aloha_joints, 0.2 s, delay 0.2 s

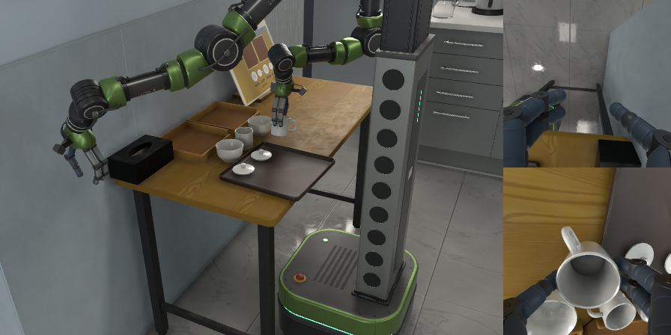R joints -51 -10 104 -22 -110 -53, 290 13 93, -1 23 -97, -18 96 23, 57, tips 0 -37 145, 12 38 147, -12 37 146. L joints 53 44 39 35 -65 117, 520 714 171, -2 -4 -100, 100 -1 -2, 52, tips 0 36 145, 12 -33 146, -12 -33 146. Torso joints 725. Base. Camera -438 1542 826, 43 -77 -48, -88 -47 -3
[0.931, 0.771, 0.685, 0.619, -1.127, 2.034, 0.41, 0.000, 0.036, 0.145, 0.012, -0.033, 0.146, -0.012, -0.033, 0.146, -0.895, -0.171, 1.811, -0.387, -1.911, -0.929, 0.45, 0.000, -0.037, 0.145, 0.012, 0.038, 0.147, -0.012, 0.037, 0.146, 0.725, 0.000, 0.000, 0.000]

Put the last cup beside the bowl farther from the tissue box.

[0.931, 0.771, 0.686, 0.619, -1.127, 2.034, 0.41, 0.000, 0.036, 0.145, 0.012, -0.033, 0.146, -0.012, -0.033, 0.146, -0.875, -0.243, 1.854, -0.610, -1.802, -1.272, 0.33, 0.000, -0.019, 0.141, 0.012, 0.024, 0.145, -0.012, 0.024, 0.144, 0.725, 0.000, 0.000, 0.000]
